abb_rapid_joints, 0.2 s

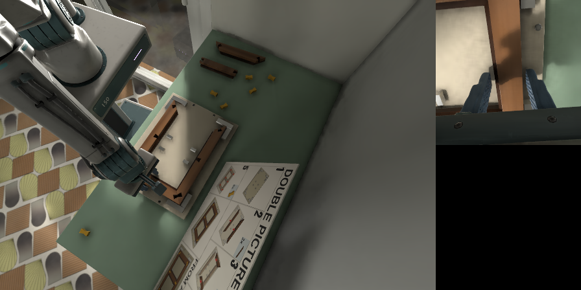R joints 38 35 5 124 -8 21 -20, 402 -226 872, 0 0 -100, -10 -100 0, 43. Torso joints 569. Base. Camera 639 -255 1522, -14 30 -94, 92 40 -1
MoveAbsJ [37.9,35.1,5.1,124.2,-8.4,20.7,-20.1], vmax, fine, tool0;
g_MoveTo 43.3;
Set_torso [569.5];
Set_base [0.0,0.0,0.0];

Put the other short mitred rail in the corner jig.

MoveAbsJ [36.6,31.7,5.6,125.5,-7.8,22.9,-19.0], vmax, fine, tool0;
g_MoveTo 54.3;
